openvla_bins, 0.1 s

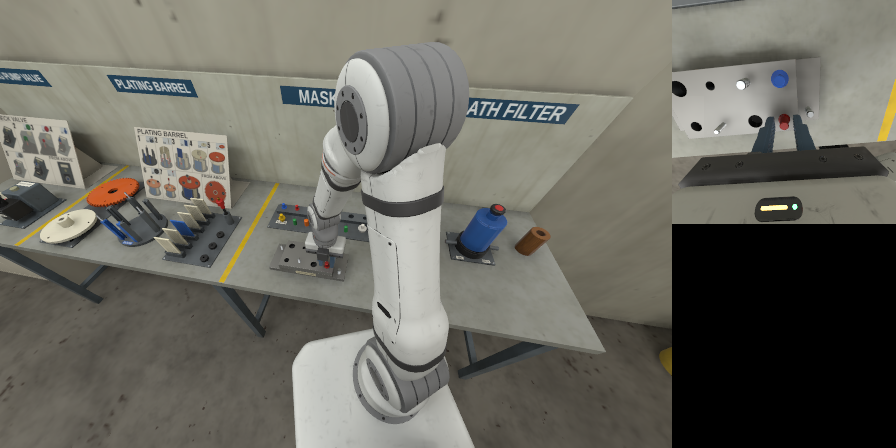R -30 126 729, 0 67 74, 98 14 -13, 26. Camera 694, 0 -67 -75

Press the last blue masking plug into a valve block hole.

124 116 123 128 128 128 60
